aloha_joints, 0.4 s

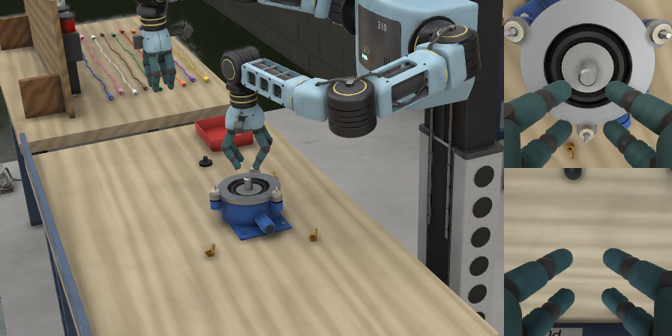R joints 105 39 -95 70 -80 98 122, 568 -251 252, 0 0 -100, 0 100 0, 22, tips 19 -19 131, 19 19 131, -19 19 131, -19 -19 131. L joints 81 19 -82 93 -99 95 43, 454 17 131, 0 0 -100, 87 -50 0, 25, tips 19 21 131, 19 -21 131, -19 -21 131, -19 21 131. Torso joints 722. Base. Camera 1001 1622 907, -30 -86 -42, -93 35 -6
[1.409, 0.337, -1.438, 1.628, -1.720, 1.652, 0.751, 0.22, 0.019, 0.021, 0.131, 0.019, -0.021, 0.131, -0.019, -0.021, 0.131, -0.019, 0.021, 0.131, 1.835, 0.673, -1.664, 1.226, -1.403, 1.707, 2.126, 0.20, 0.019, -0.019, 0.131, 0.019, 0.019, 0.131, -0.019, 0.019, 0.131, -0.019, -0.019, 0.131, 0.722, 0.000, 0.000, 0.000]

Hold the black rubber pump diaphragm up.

[1.358, 0.335, -1.471, 1.616, -1.770, 1.603, 0.745, 0.23, 0.019, 0.020, 0.131, 0.019, -0.020, 0.131, -0.019, -0.022, 0.131, -0.019, 0.022, 0.131, 1.817, 0.679, -1.661, 1.237, -1.414, 1.693, 2.130, 0.20, 0.019, -0.019, 0.131, 0.019, 0.019, 0.132, -0.019, 0.019, 0.132, -0.019, -0.019, 0.132, 0.730, 0.000, 0.000, 0.000]
